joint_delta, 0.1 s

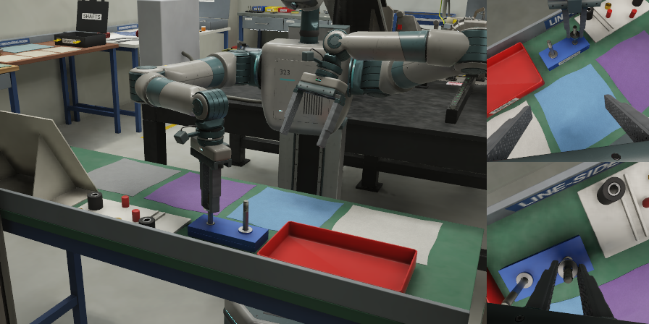R joints 91 22 -88 82 -90 92 -81, 683 -99 81, 0 0 -100, -64 -77 0, 34. L joints 114 39 -90 138 -92 76 -111, 482 87 226, 38 -24 -89, -53 -85 0, 128. Torso joints 628. Base. Camera 1837 370 645, -89 -30 -34, -32 95 1

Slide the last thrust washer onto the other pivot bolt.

R482501492502485483501466
